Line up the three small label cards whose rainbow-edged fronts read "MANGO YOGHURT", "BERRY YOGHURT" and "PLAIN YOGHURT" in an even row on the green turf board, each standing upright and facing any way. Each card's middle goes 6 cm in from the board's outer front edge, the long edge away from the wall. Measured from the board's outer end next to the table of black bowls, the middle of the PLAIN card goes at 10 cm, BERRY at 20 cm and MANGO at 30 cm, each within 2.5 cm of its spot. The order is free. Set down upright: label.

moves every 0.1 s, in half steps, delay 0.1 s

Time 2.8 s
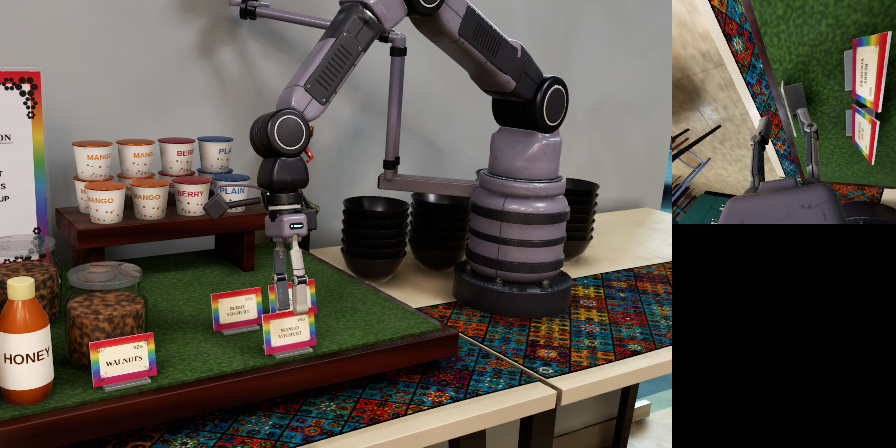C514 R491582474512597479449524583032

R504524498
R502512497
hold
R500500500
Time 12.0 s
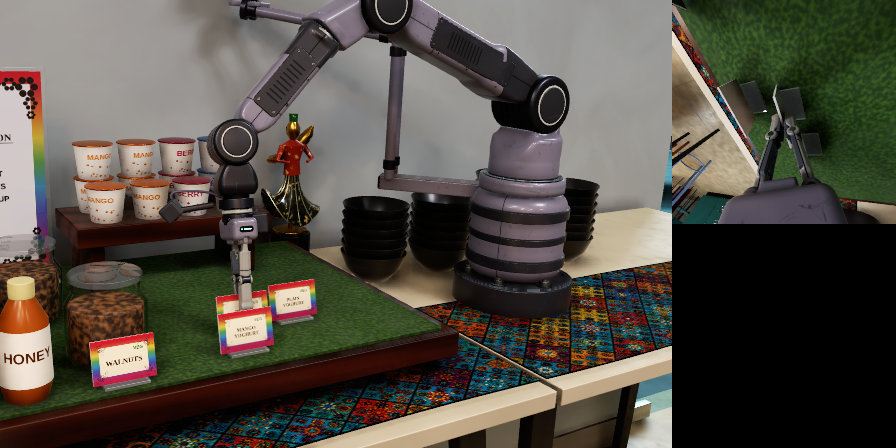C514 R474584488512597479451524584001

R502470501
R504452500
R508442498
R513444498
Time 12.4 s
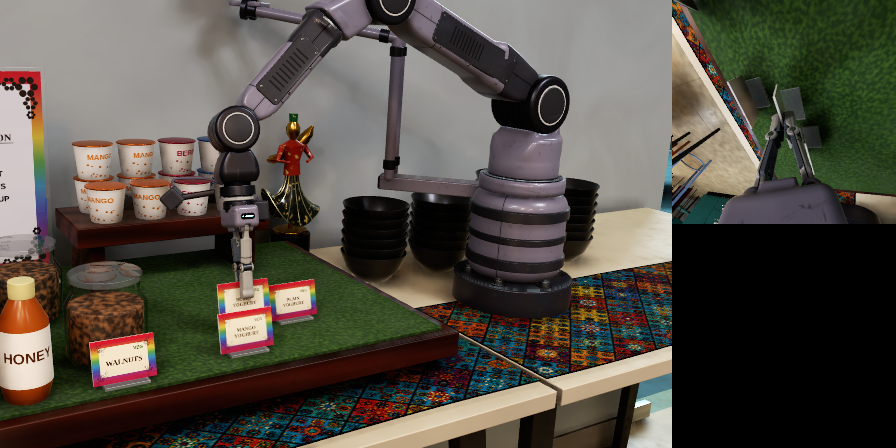C514 R475575488512597479451524584001

R514454499
R513468498
R510480499
R505490498
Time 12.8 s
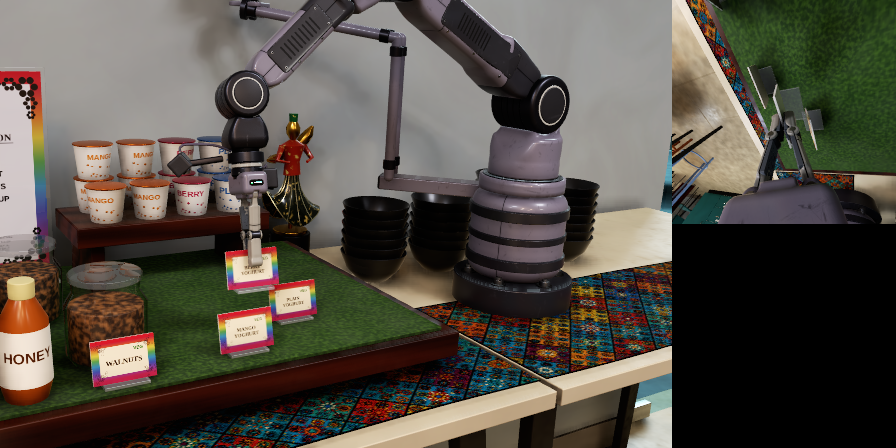C514 R478568488512597479451524584001

hold
hold
hold
R517504498500498500500
R537510496
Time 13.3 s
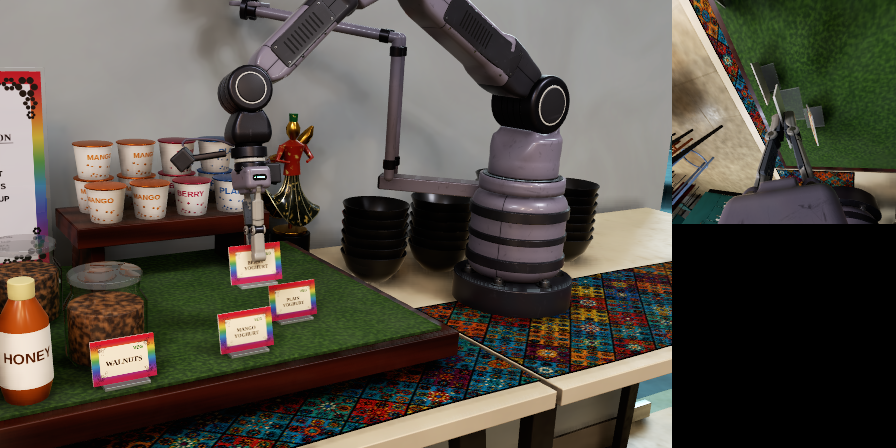C514 R478568488512597479451524584001

R560516491500498500500
R575524489500498500500
R575540489500496500500
R560552491
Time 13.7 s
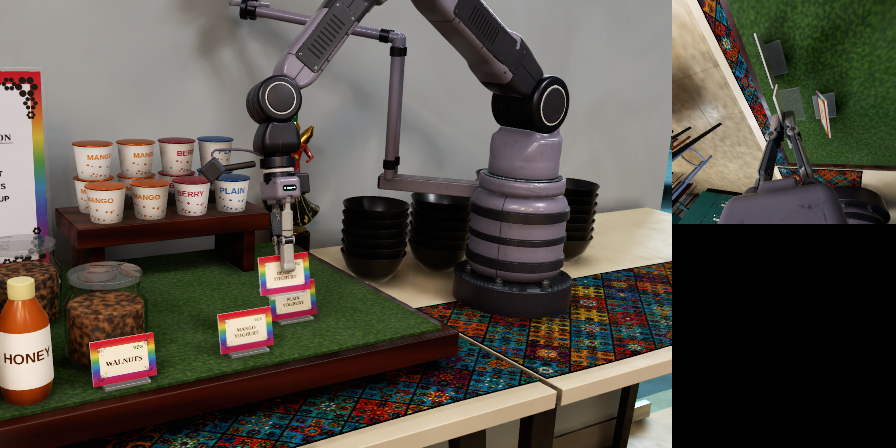C514 R493574486512597479449524583001

R537552496
R520546497
R507532499
R503522499500500500521
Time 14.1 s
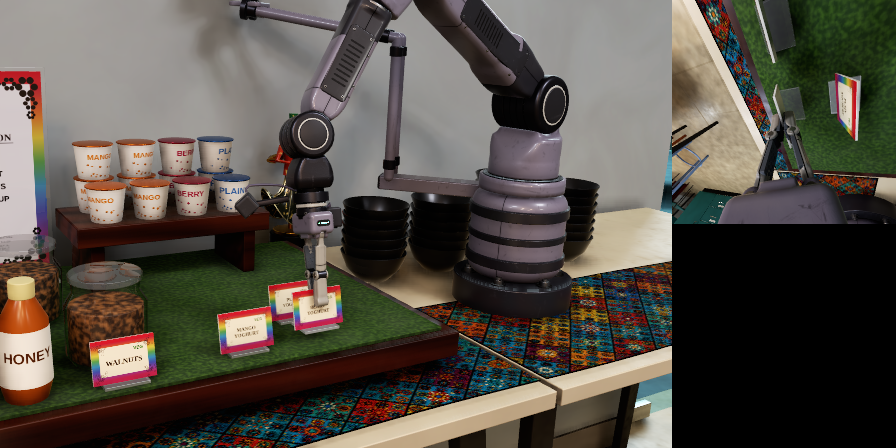C514 R499583485513597479449524583001

R500512500
hold
hold
hold
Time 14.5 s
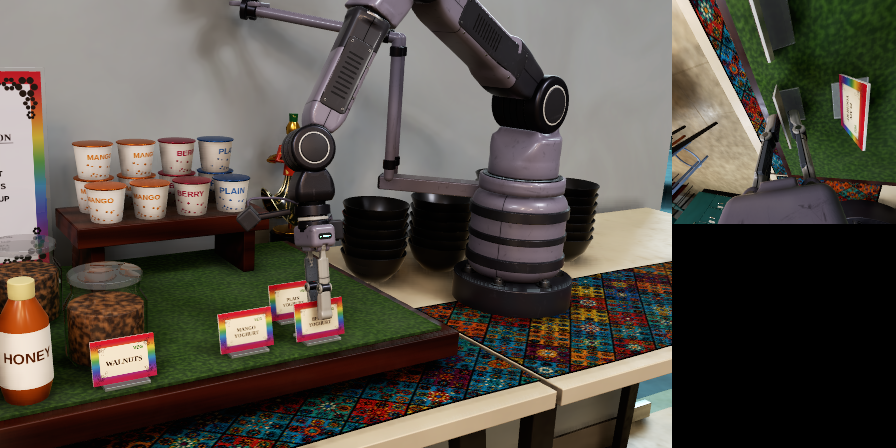C514 R499585485513597479449524583025

hold
hold
hold
R498486503
R496470507
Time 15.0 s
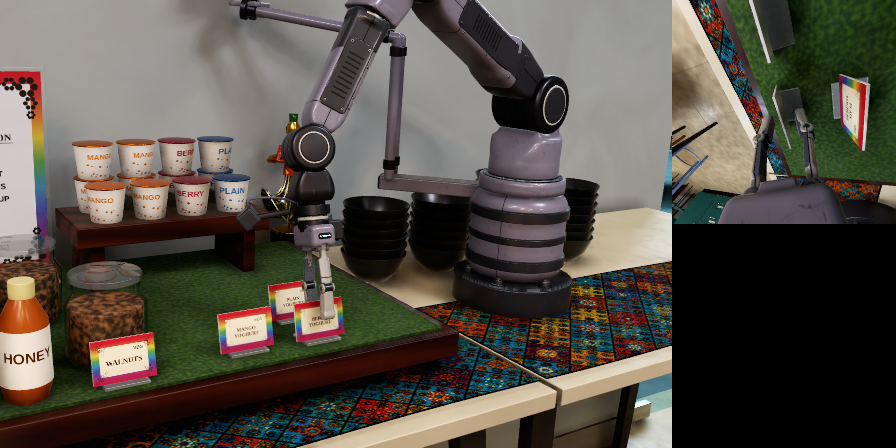C514 R499584486513597479449524583027

R491454516
R484446528500500500507
R475460544
R470482554
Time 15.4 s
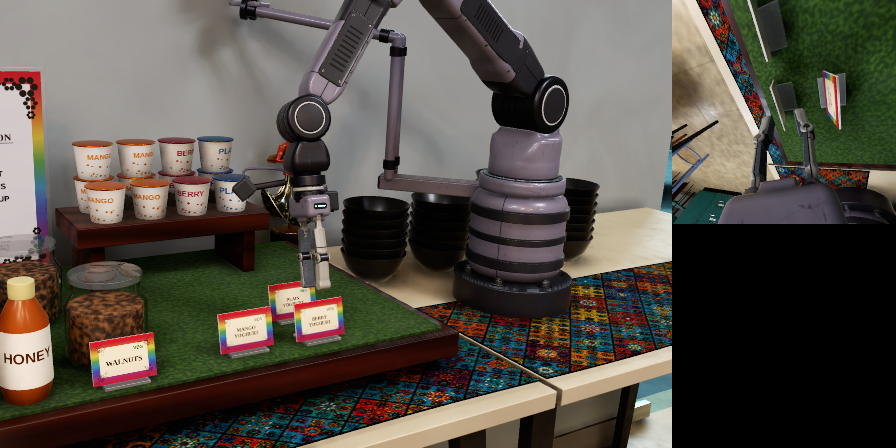C514 R494574493513597479449524583033

R472496553
R475500544
R483502530
R490502517
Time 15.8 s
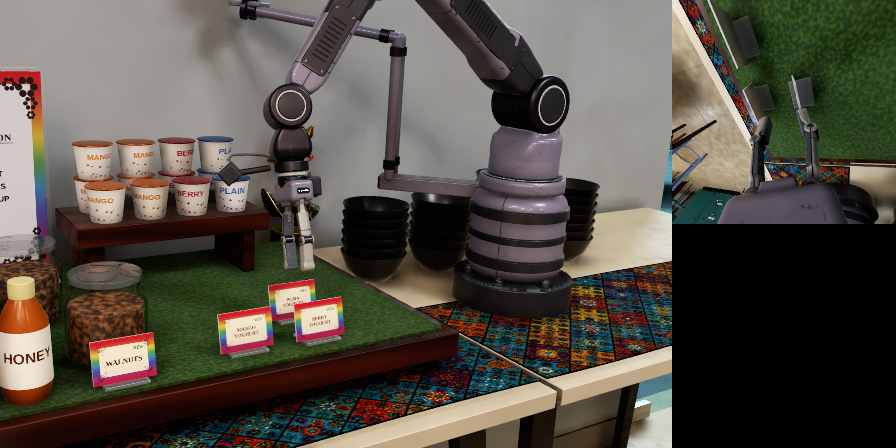C514 R490574500513597479449525582034

R495502509
R498500503
hold
hold
R499516502
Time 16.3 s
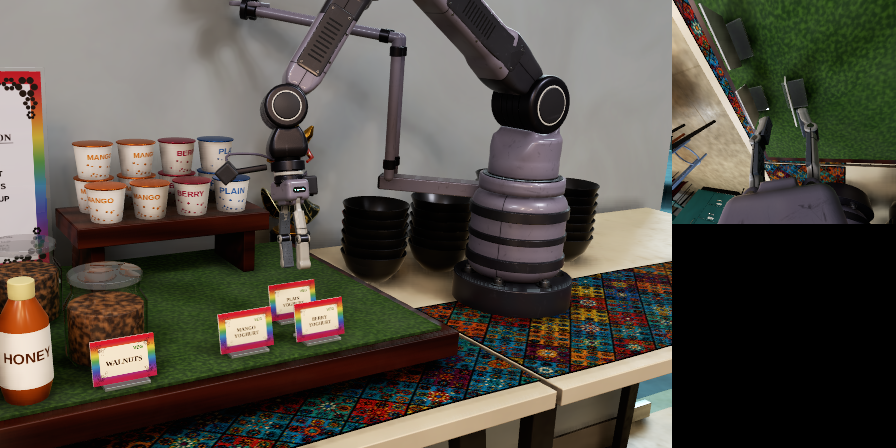C514 R489574502513597479449524582034

R498534503500500500493
R500542500
R503538495500500500466
R503530495
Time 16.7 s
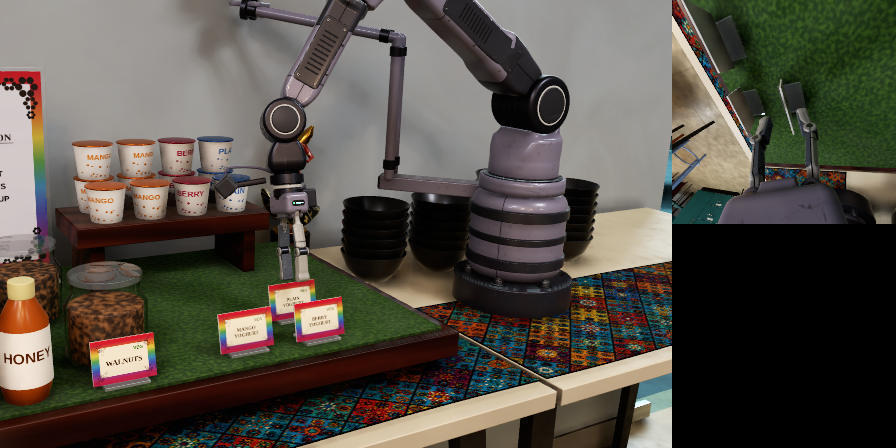C514 R489580502513597479449524583026

R502522497
R502512497
R501504498
hold
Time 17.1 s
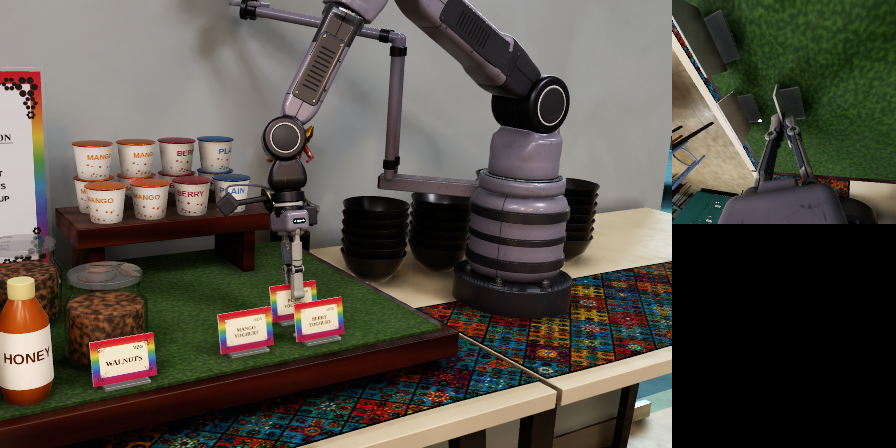C514 R490584501513597479449524582001

hold
hold
R500498500
R503488499
R505476498
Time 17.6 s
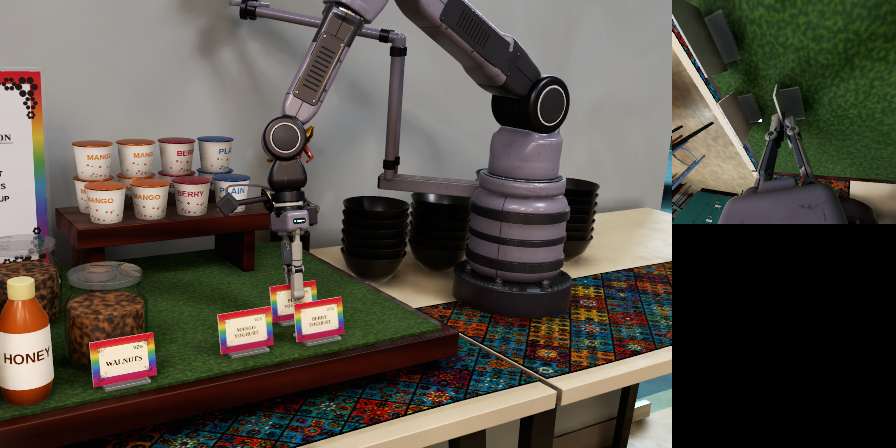C514 R490584501513597479449524582001

R513470498
R519470499
R519478499
R514486499
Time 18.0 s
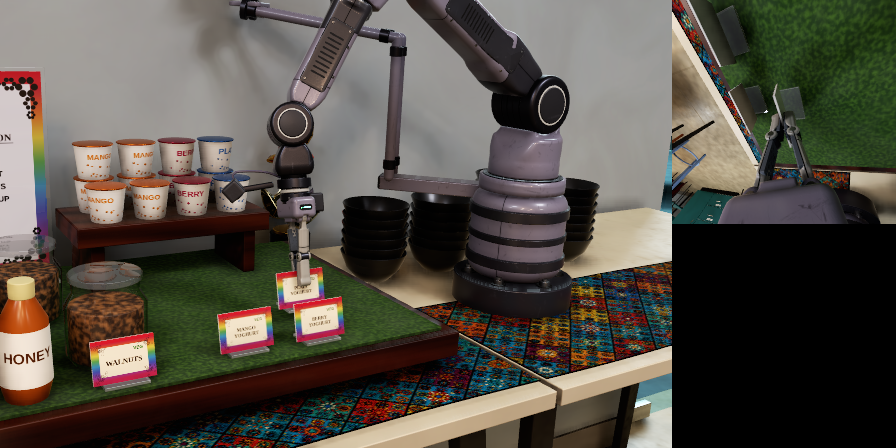C514 R493578501513597479449524582001

hold
R503498499
hold
hold
R517500498
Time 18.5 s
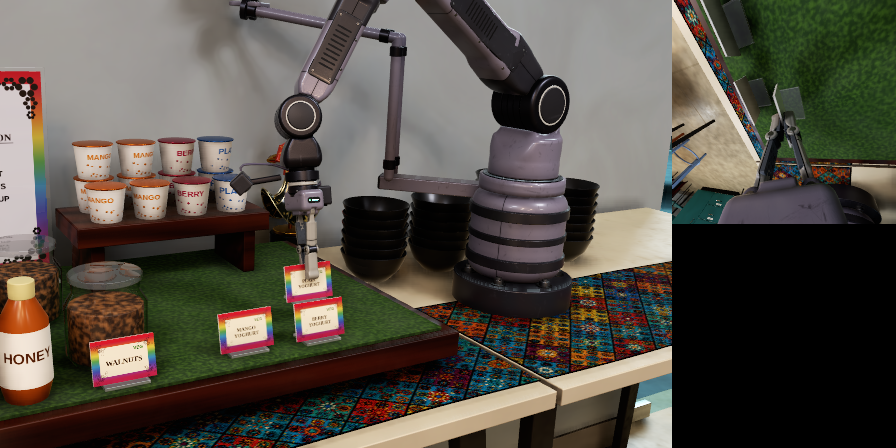C514 R494577501513597479449524582001

R538500498
R564500497
R580502497
R584506497
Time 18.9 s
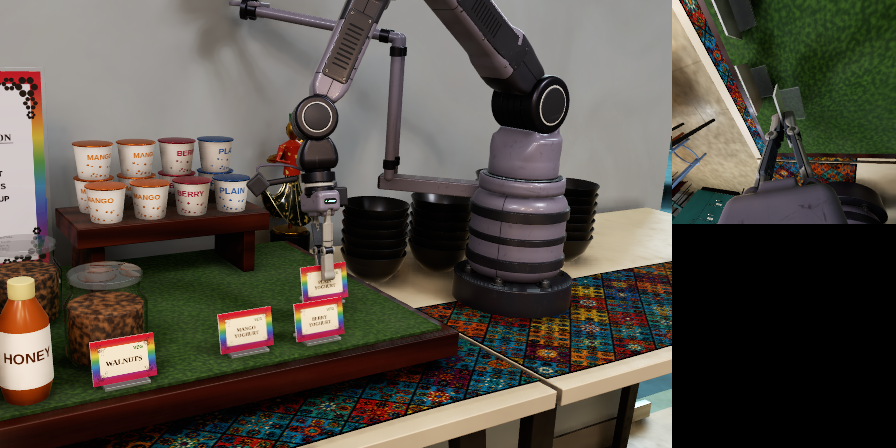C514 R504577500512597479449524582001

R578514496
R557524497
R535530499
R516528500
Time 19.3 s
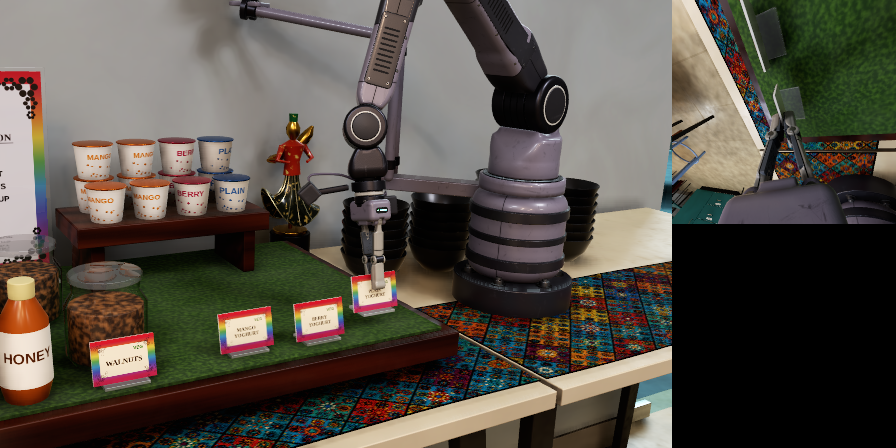C514 R518581500512597479449524582001

R504520500500500500521
R500510500
R500504500
hold
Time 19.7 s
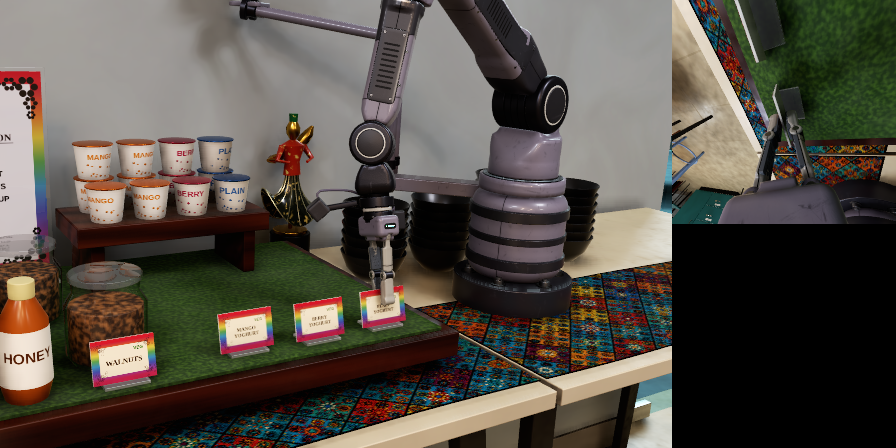C514 R520584500512597479449524582015

hold
hold
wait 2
R496484502
R495466504
